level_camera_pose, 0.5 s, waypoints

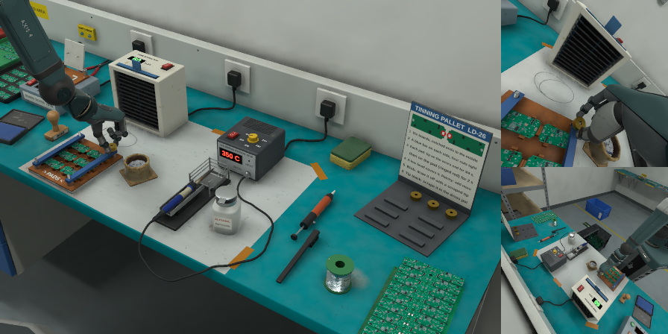R -341 869 1264, 0 100 0, 76 0 65, 6, tips 6 31 125, 23 61 126, 6 45 71. Base. Camera 917, 0 60 80, 100 0 0
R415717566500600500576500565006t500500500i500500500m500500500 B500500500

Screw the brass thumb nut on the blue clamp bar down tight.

R415717566500600500576500564000t511496500i492504500m500500499
